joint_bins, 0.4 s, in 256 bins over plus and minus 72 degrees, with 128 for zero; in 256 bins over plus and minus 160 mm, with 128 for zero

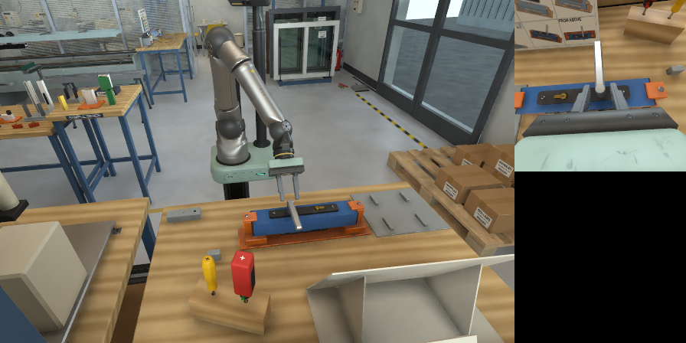R joints 16 15 48 130 -98 29 -67, 521 165 144, 70 0 -71, 1 -100 0, 37. Torso joints 482. Base. Camera 1235 -1 716, -83 8 -54, 12 99 -4

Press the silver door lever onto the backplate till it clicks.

135 98 131 129 193 114 72 85 128 128 128 128
